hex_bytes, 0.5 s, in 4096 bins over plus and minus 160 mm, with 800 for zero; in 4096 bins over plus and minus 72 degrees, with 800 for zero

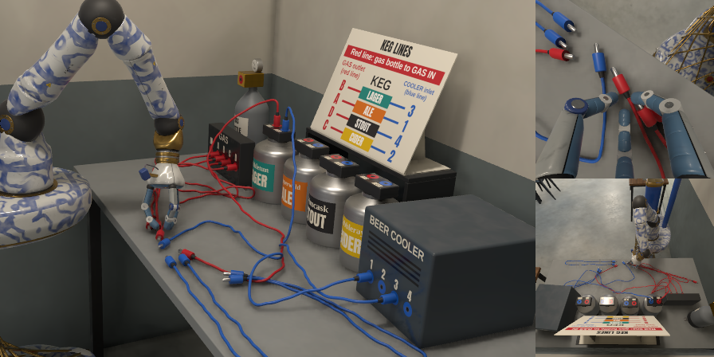R -215 691 1580, 2 91 -41, -52 35 78, 22, tips 0 -19 147, 17 9 147, -16 9 147. Base. Camera 1478, 2 33 94, 100 -6 0

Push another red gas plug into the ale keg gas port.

7DC8438AD800800800D568008008008008008007E981A7FF800800800
